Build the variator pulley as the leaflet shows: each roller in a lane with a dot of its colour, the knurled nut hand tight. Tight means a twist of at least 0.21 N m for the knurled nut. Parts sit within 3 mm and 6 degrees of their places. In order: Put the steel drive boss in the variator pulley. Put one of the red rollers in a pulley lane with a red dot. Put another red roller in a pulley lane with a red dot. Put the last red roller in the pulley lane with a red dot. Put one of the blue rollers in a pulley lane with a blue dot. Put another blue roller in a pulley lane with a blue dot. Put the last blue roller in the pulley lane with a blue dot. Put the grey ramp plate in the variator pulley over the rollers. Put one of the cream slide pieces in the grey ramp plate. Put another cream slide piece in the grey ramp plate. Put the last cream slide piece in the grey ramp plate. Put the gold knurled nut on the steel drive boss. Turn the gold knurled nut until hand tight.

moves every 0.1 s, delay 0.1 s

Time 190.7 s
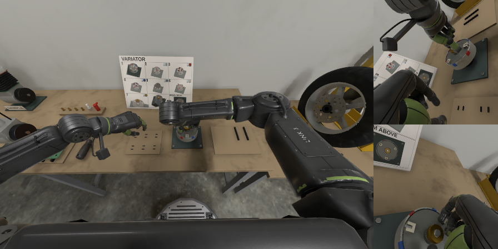C551 R503621344500600500567500574023t516520607i516574608m506544573r490539564l478540558e560562315 L450609332507595531419524446008t515469624i515437625m506456574r490460566l479461560e370569255 E499551

R502499499500476500500r500501501l500499501
R501499499500473500500r500501501
R500499499500472500500
R500499499500472501500l501500501
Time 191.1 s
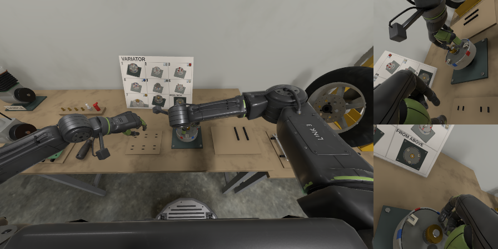C551 R503621344501600500533500594023t516520607i516574607m506544574r490540566l478539559e570556314 L450609332507595531419524446008t515469624i515437625m506456574r490460566l479461560e370569255 E499551

R501498500500472501500
R501499500501472500500
R501499499500472500500
R501499499500471501500e524493492
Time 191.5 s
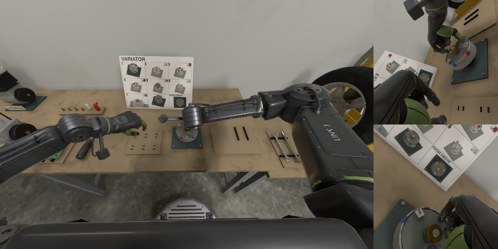C551 R503621344501600500490500600023t516520607i517574607m506544574r490540566l479539560e581554312 L450609332507595531419524446008t515469624i515437625m506456574r490460566l479461560e370569255 E499551

R501499499500471501500
R501499499500472500500
R501500499500472500500
R501499499500472501500
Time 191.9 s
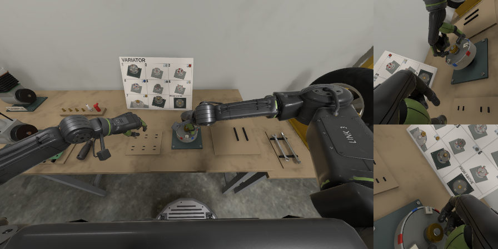C551 R502623344501600500453500588023t516520607i517574607m506544574r490540566l479539560e587553309 L450610332507595531419524446008t515469624i515437625m506456574r490460566l479461560e370569255 E499551

R501499499500472500500
R501499499500472500500
R501499499499472500500
R501499500500474500500
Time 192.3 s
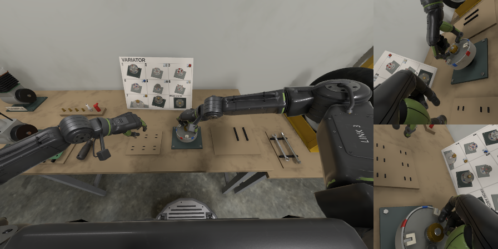C551 R502623344501600500417501556023t516520607i517574607m506544574r490540566l479539560e590547308 L450610332507595531419524446008t515469624i515437625m506456574r490460566l479461560e370569255 E499551

R500498500501477501500
R500499499500482501500
R501499499500488500500
R501499498500494500500
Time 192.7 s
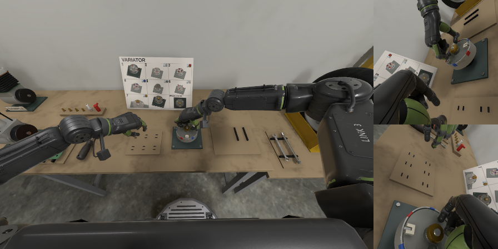C551 R502622344500600500404500529023t516520607i517574607m506544574r490540566l479539560e590550308 L450610332507595531419524446008t515469624i515437625m506456574r490460566l479461560e370569255 E499551

hold
hold
Rt500501500i500499500
Rt501505500i501495500
hold
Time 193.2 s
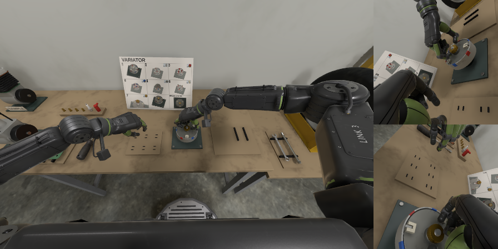C551 R502622344500600500403500525021t516522607i517572607m506544574r490540566l479539560e590550308 L450610332507595531419524446008t515469624i515437625m506456574r490460566l479461560e370569255 E499551

Ri501495500
Rt500502500i500495500
Ri499500500
Rt500497500i500499500
Rt500505497i501492496m500500498r500500498l500500498
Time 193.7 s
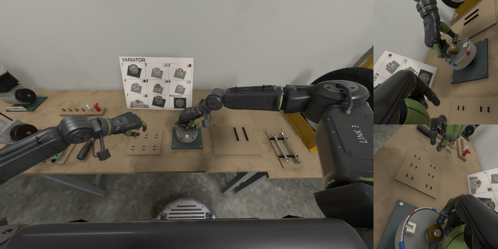C551 R502622344500600500403500525016t517525607i517569608m506544574r490540566l479539560e590550308 L450610332507595531419524446008t515469624i515437625m506456574r490460566l479461560e370569255 E499551

Rt501514494i503484492m500500497r500500497
Rt502519492i504481490m500500497l501500497
Rm500500497r500500497
R502499499500503500500t502517493i503482491m500500497r500500497l501500497
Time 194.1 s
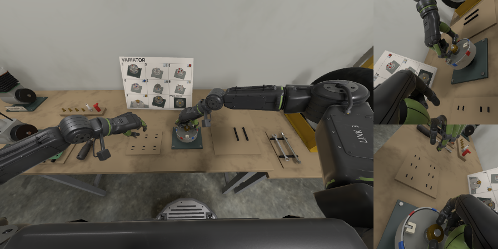C551 R502622344500600500403500526013t517527606i519567607m506544571r490540563l479539557e590550308 L450610332507595531419524446008t515469624i515437625m506456574r490460566l479461560e370569255 E499551

R501499498500507500500t502518492i502480490m500500497
R501500499500510500500t503519492i502479489m500500497r500500497l500500498
R502500500500512501500m500500497l500500498
R502500500500512501500m500500497r500501497l500500498
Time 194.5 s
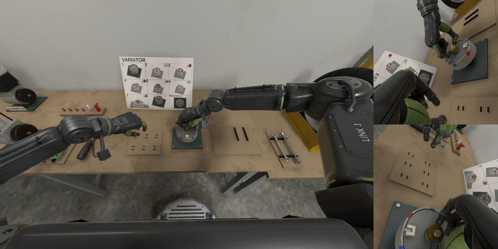C551 R502622344500600500407500536013t515527606i518566608m506544567r490540560l479539554e590548308 L450610332507595531419524446008t515469624i515437625m506456574r490460566l479461560e370569255 E499551

R502500500500512500500
R502500500500510500500t505519491m500501497l500501498
R502500500500507500500r499501498
R503500500500505500500e500499500
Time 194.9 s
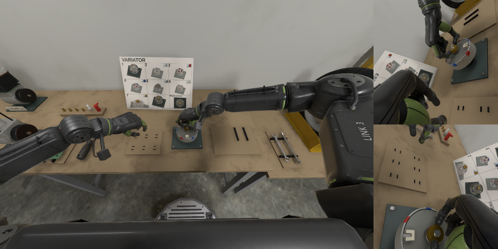C551 R502622344500600500414500551013t515527606i519566608m506545563r490541557l479540552e590546308 L450610332507595531419524446008t515469624i515437625m506456574r490460566l479461560e370569255 E499551

R503500500501504500500e500498500
R502500500501504500500r500502499l500501499
R502500500500504500500
R503500500500505501500
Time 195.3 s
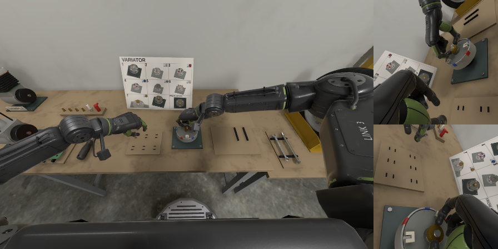C551 R502622344500600500416500555013t515527606i519566608m506545563r490542556l478541551e590545308 L450610332507595531419524446008t515469624i515437625m506456574r490460566l479461560e370570255 E499551

R503500500500505500500
R503500500500504500500
R503500500500504500500t506520491
R503500500500505500500
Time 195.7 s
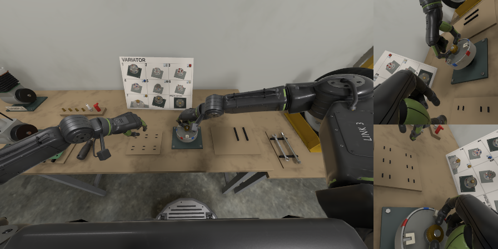C551 R502622344500600500420500560013t515527606i519566608m506545563r490543556l478541551e590546308 L450610332507595531419524446008t515469624i515437625m506456574r490460566l479461560e370570255 E499551

R503500500500505500500
R503500500500505500500
R503500500500505500500
R503500500500505500500t508520490i502480489
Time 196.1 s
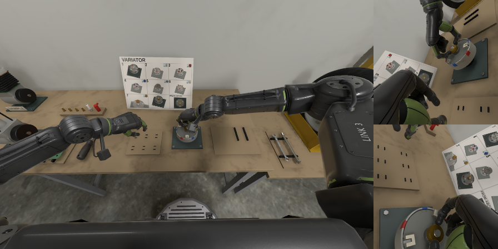C551 R502622344500600500423500564013t514527606i519566608m506545563r490543556l478541551e590547308 L450610332507595531419524446008t515469624i515437625m506456574r490460566l479461560e370570255 E499551

R503500500500505500500
R503500500500505500500
R501499499500499500500
hold
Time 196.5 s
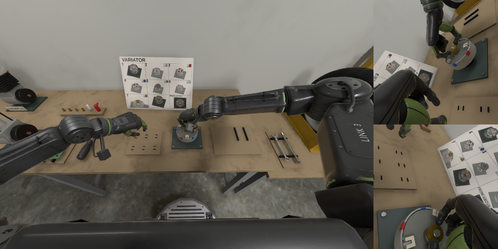C551 R502622344500600500426500567013t516527607i518566608m506545563r490543556l478541551e590548308 L450610332507595531419524446008t515469624i515437625m506456574r490460566l479461560e370570255 E499551

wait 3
Rt505514495i502487494
Rt501503499i500497499
Rt500498500i500501500
Rt499496500i499504500
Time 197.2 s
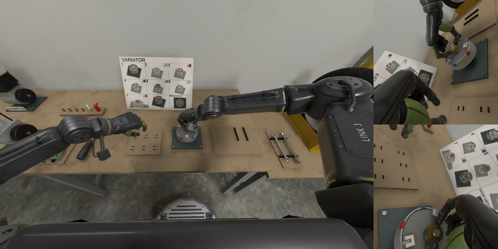C551 R502622344500600500425500566014t516527607i519566608m506545563r490543556l478541551e590548308 L450610332507595531419524446008t515469624i515437625m506456574r490460566l479461560e370569255 E499551

Rt499493500i499507500m500500501r500499501l500500501
Rt499489502i498514501m500499505r500498504l500499503
Ri498510501m500498507l501497504
Rm500499507r500498506l501498505
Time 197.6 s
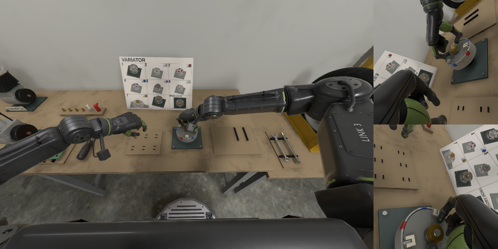C551 R502622344500600500425500566028t515518608i517577609m506544566r490542558l478541553e590548308 L450610332507595531419524446008t515469624i515437625m506456574r490460566l479461560e370569255 E499551

Ri499500500m500500506r500500504l500499503
Rm500501504r500500503l500500502
R501496499r500500502l500500502
R501488499m500500501r500500502
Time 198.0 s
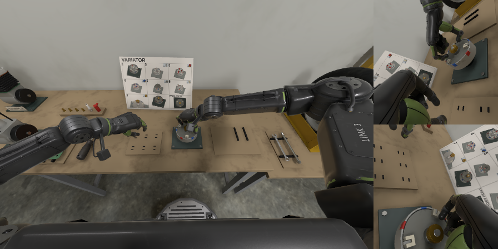C551 R502622344500600500425500567032t515514608i516580609m506543573r490541563l478539556e590548308 L450610332507595531419524446008t515469624i515437625m506456574r490460566l479461560e370569255 E499551

R503480498m500500501r500500502l501500502
R509475496r500500502l501500502
R518475493
R531481488e527485482
